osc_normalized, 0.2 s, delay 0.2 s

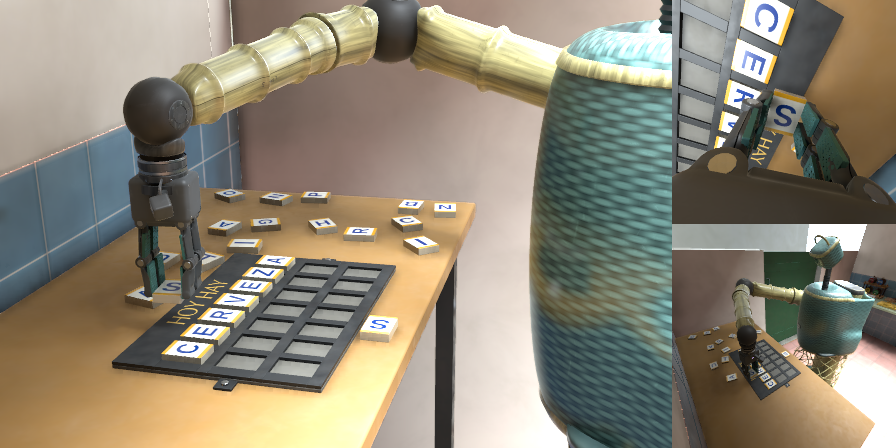R 584 331 67, 1 0 -100, 86 50 1, 39. Base. Camera -321 1038 508, 62 -72 -31, -76 -65 -3

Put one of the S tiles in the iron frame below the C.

[-0.183, 0.039, -0.001, -0.004, 0.003, 0.423, 0.41, 0.000, 0.000, 0.000]
